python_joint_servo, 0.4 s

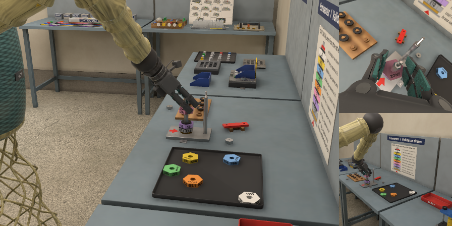R joints 120 20 49 115 -129 -42 95, 765 60 121, 61 26 -75, 40 -92 0, 47. Torso joints 659. Base. Camera 799 -1257 591, -7 93 -36, 100 7 -1
arm.servo_j([2.087, 0.357, 0.853, 2.010, -2.252, -0.729, 1.657])
arm.gripper.move(0.047)
torso.move(0.659)
base.move(0.000, 0.000, 0.000)

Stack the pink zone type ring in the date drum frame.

arm.servo_j([2.018, 0.361, 0.852, 2.001, -2.344, -0.743, 1.705])
arm.gripper.move(0.059)
